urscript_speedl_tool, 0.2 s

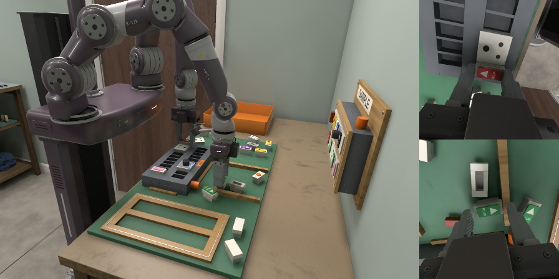R 46 427 702, 0 100 -1, -29 -1 -96, 55. L -77 399 922, 0 100 0, -94 0 33, 44. Base. Camera 481, 1 40 92, 100 -3 0

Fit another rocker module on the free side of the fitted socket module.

speedl(in_tool([0.003, 0.000, 0.035, 0.01, -0.03, -0.03]), a=5) # right
rq_move(106) # right
speedl(in_tool([-0.003, -0.001, 0.038, 0.00, 0.00, 0.00]), a=5) # left
rq_move(163) # left
set_base([0.000, 0.000, 0.00])
